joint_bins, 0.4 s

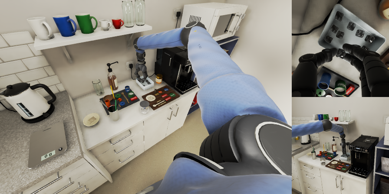R joints 99 43 -122 64 -65 13 -93, 939 -553 78, 8 -2 -100, -89 -45 -6, 14, tips 0 -19 176, 15 15 176, -15 20 178. Torso joints 723. Base. Head -34 44. Camera 127 -54 743, 59 -41 -69, -57 -82 0

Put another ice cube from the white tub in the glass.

143 140 126 204 158 57 142 0 128 130 128 128 127 128 128 127 128 128 128 128 128 128 128
